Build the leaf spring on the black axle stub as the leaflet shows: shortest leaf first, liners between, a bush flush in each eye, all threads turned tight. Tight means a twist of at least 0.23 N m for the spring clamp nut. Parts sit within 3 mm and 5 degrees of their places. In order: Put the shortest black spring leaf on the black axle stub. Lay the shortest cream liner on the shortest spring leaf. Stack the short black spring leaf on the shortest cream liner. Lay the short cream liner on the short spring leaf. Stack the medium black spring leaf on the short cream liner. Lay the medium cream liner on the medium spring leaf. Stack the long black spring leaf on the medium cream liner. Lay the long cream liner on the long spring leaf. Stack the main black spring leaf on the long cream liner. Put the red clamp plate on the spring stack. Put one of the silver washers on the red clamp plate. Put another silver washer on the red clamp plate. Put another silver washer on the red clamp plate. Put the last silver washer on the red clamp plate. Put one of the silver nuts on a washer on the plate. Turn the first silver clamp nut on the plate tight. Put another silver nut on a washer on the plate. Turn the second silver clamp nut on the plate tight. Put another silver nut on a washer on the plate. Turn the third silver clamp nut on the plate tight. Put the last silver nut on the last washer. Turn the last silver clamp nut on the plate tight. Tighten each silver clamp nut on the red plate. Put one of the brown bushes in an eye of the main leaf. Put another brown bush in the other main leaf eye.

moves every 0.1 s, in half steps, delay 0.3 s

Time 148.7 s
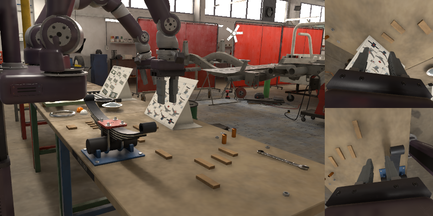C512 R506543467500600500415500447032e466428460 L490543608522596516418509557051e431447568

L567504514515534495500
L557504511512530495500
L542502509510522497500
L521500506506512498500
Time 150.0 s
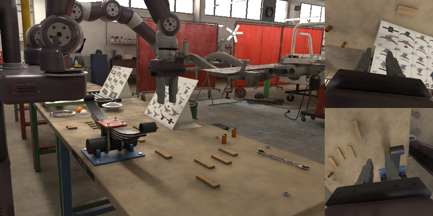C512 R506543467500600500415500447032e466428460 L514545613532593519448500586039e442461571

hold
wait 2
B502498500
B509493500
B519486500
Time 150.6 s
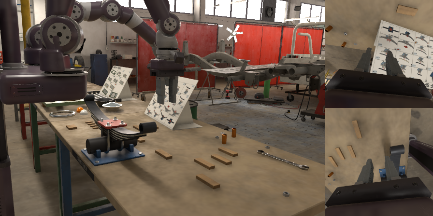C512 R506543467500600500415500447032e466428461 L514545613532593519448500586039e442461571

R506502498 B529479500
B537473500
R509504498501500502500 B545467500
B550463500
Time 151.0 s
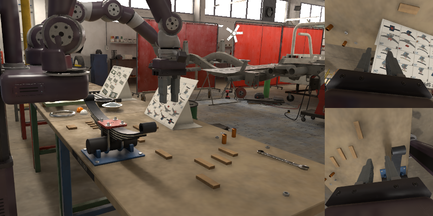C512 R511542467501600500415500447032e475428460 L519545613533593519448500586039e451461570

B554460501
B554460501
B554460500
B551462500
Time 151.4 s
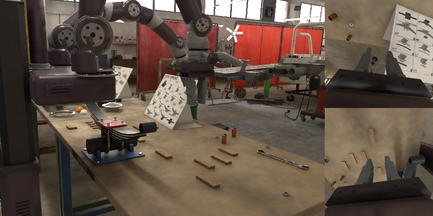C512 R536543465500600500415500447032e500428458 L544545611532593519448500586039e476461568

B546466500
B539471500
B531477500
B522484500
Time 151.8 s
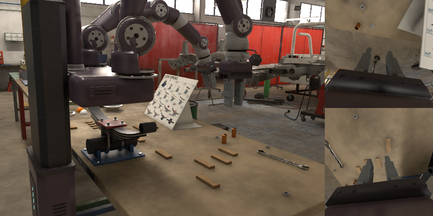C512 R560543463500600500415500447032e520428456 L568545609532593519448500586039e496461566

B512491500
hold
hold
R494496500
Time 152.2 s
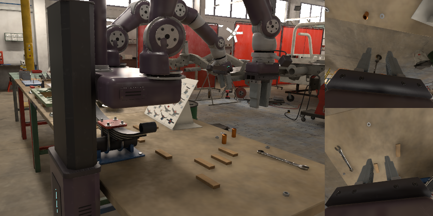C512 R577543461500600500415500447032e536428455 L585545607532593520448500586039e512460565

hold
hold
hold
hold
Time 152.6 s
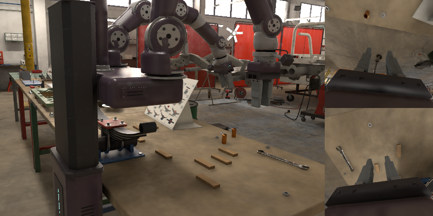C512 R577543461500600500415500447032e538428454 L585545607532593519448500586039e514461565

hold
hold
hold
L497526500
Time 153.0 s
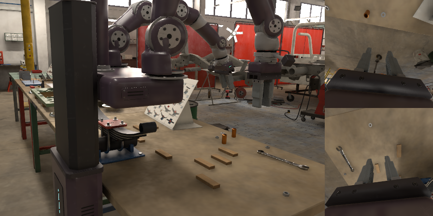C512 R578543461500600500415500447032e538428454 L586545607532593519448500586039e514461565

L497558500
L496588498
L497600500
L494608500
